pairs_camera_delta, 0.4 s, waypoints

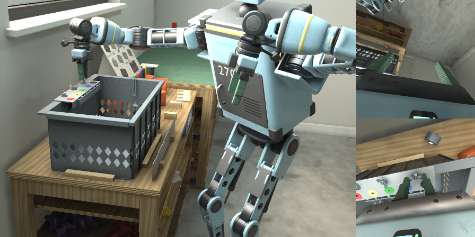R -406 -181 1624, -5 93 36, 13 -35 93, 33. L 163 -71 1106, -26 90 35, -3 35 -93, 110. Base. Camera 703, 5 -93 -36

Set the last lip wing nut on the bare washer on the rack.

R: position x=+0 y=+2 z=+1 rotation rx=-2.0 ry=+34.4 rz=+13.2 grip=-13 | L: position x=+0 y=+0 z=+0 | base forward=+0 left=+0 turn_left=+0.0
